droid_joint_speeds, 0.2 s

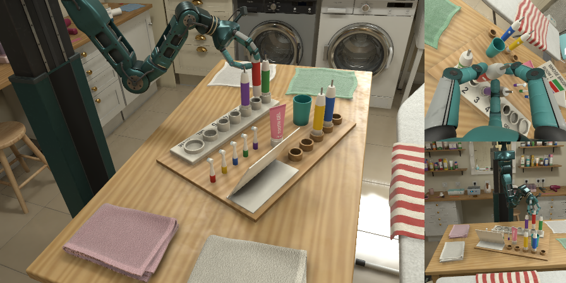R joints -19 18 124 19 -85 100, 576 151 204, 79 -10 -60, -8 -99 7, 28, tips 0 -24 153, 18 11 151, -18 11 151. Torso joints 692. Base. Camera 840 -862 635, -32 75 -58, 94 34 -8

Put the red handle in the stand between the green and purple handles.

[-0.01, -0.06, 0.00, -0.01, 0.06, -0.02, 0.91, 0.000, 0.006, -0.001, 0.000, -0.005, 0.000, 0.000, 0.000, 0.000, 0.000, 0.000, 0.000, 0.00]
